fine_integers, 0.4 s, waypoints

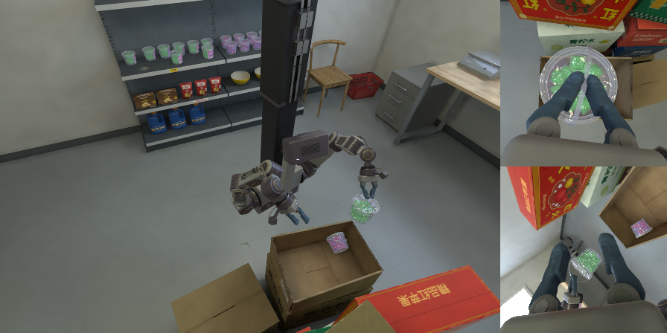R 387 -189 1096, 61 36 -70, -61 -34 -71, 34. L 444 163 1044, 60 -35 -72, -51 -86 0, 0. Base. Camera 724 -652 1944, -57 39 -72, 57 82 0
38653,-18923,109562,-20810,12148,-4974,3400,44353,16300,104385,26469,-7185,10732,0,0,0,0

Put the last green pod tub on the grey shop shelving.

38704,-18867,109586,-20794,12139,-4978,3400,44382,16374,104484,26476,-7189,10740,0,1002,7100,1536
